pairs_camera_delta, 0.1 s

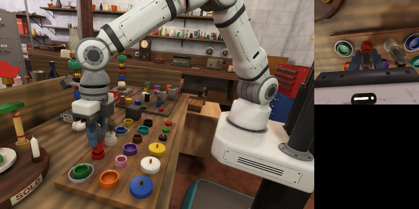R -165 94 446, -8 94 34, 25 -32 92, 28. Camera 340, 9 -93 -35

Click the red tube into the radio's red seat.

position x=-1 y=+8 z=+3 grip=-28
